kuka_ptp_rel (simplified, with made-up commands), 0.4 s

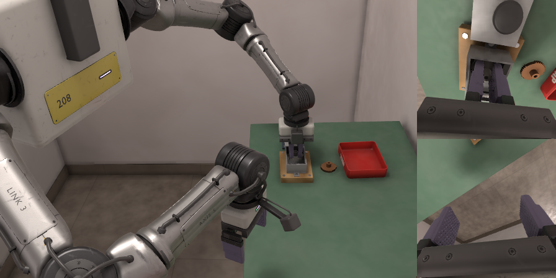R joints 55 20 -75 102 58 -98 76, 448 -24 171, 0 0 -100, 0 -100 0, 94. L joints 30 68 -65 100 63 -64 147, 388 438 54, 0 0 -100, 92 39 0, 12. Torso joints 462. Camera 724 -558 808, -45 70 -55, 87 48 -9

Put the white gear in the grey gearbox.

L: PTP_REL {A1 -0.09, A2 -0.15, A3 -0.04, A4 -0.19, A5 -0.09, A6 0.15, A7 -0.02}
L: GRIP(27.3)
